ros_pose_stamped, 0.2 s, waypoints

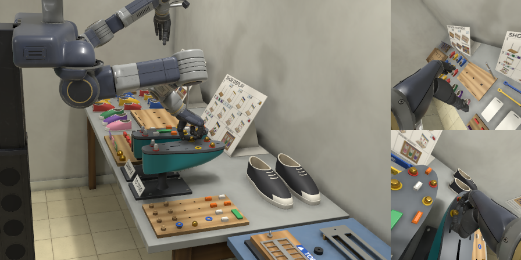R 496 21 154, 5 1 -100, 100 -9 5, 5, tips 17 33 106, 19 60 108, 7 45 63, -10 42 56, -22 42 51. L 539 559 430, 0 0 -100, -34 -94 0, 96, tips 15 12 123, 21 -106 124, 4 -106 125, -13 -107 122, -28 -104 102. Base. Camera -42 -1451 753, 33 88 -33, 94 -33 6
right_pose: {position: {x: 0.4962, y: 0.0211, z: 0.1537}, orientation: {x: 0.737, y: 0.675, z: 0.020, w: 0.013}}
right_gripper: {position: 0.0049}
right_thumb: {thumb_x: 0.0168, thumb_y: 0.0327, thumb_z: 0.1063}
right_index: {index_x: 0.0189, index_y: 0.0599, index_z: 0.1079}
right_middle: {middle_x: 0.0066, middle_y: 0.0452, middle_z: 0.0630}
right_ring: {ring_x: -0.0101, ring_y: 0.0422, ring_z: 0.0563}
right_little: {little_x: -0.0218, little_y: 0.0415, little_z: 0.0513}
left_pose: {position: {x: 0.5387, y: 0.5585, z: 0.4295}, orientation: {x: 0.985, y: -0.175, z: -0.002, w: 0.002}}
left_gripper: {position: 0.0960}
left_thumb: {thumb_x: 0.0151, thumb_y: 0.0120, thumb_z: 0.1231}
left_index: {index_x: 0.0211, index_y: -0.1057, index_z: 0.1242}
left_middle: {middle_x: 0.0040, middle_y: -0.1062, middle_z: 0.1253}
left_ring: {ring_x: -0.0125, ring_y: -0.1069, ring_z: 0.1215}
left_little: {little_x: -0.0281, little_y: -0.1044, little_z: 0.1022}
base: {forward: 0.0000, left: 0.0000, turn_left: 0.000}

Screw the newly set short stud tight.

right_pose: {position: {x: 0.4967, y: 0.0224, z: 0.1541}, orientation: {x: 0.879, y: 0.477, z: 0.016, w: 0.023}}
right_gripper: {position: 0.0000}
right_thumb: {thumb_x: 0.0189, thumb_y: 0.0416, thumb_z: 0.1014}
right_index: {index_x: 0.0197, index_y: 0.0512, index_z: 0.1033}
right_middle: {middle_x: 0.0066, middle_y: 0.0449, middle_z: 0.0628}
right_ring: {ring_x: -0.0106, ring_y: 0.0417, ring_z: 0.0567}
right_little: {little_x: -0.0211, little_y: 0.0407, little_z: 0.0520}
left_pose: {position: {x: 0.5392, y: 0.5592, z: 0.4286}, orientation: {x: 0.984, y: -0.176, z: -0.002, w: 0.002}}
base: {forward: 0.0001, left: 0.0001, turn_left: 0.000}
